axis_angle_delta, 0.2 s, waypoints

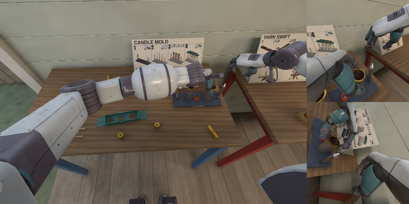R 648 -517 176, 33 -33 -88, 70 71 0, 45, tips 21 25 153, 30 90 155, 6 91 154. L 588 -353 115, -14 -50 -86, -96 26 0, 57, tips 21 -19 153, 34 -96 155, 9 -97 154. Base. Head -3 55. Camera 105 -4 694, 57 -3 -82, -5 -100 0

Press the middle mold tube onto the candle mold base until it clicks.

right position: 0.0 0.0 0.0; thumb: 0.0 0.0 0.0; index: 0.0 0.0 0.0; middle: 0.0 0.1 0.0
left position: 0.0 0.0 -0.1; gripper: 6.0; thumb: 0.0 0.1 0.0; index: 0.0 -0.2 0.0; middle: 0.0 -0.2 0.0
base: 0.0 0.0 0.0
head: 0.0 -0.1
